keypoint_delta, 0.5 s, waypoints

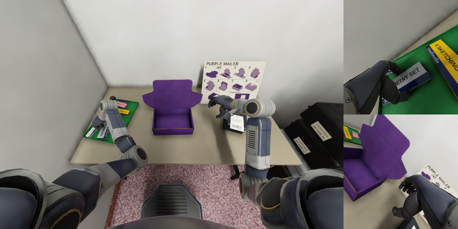R 231 480 398, -8 98 19, -38 -21 90, 55, tips 15 12 124, 21 82 125, 4 82 125, -13 83 122, -27 85 109. L -431 640 402, 0 100 0, 100 0 0, 52, tips 15 -13 124, 23 -80 125, 6 -80 125, -10 -40 59, -21 -39 54. Base. Head 0 52. Camera 1459, 0 79 61, 100 0 0

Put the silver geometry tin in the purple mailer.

R500500500501501496498499504t500501500i500499500m500500500r500500500l500499500 L519443496485499496514499505t501490499i499506499m500504499r500499497l500499498 B500500500 E500500
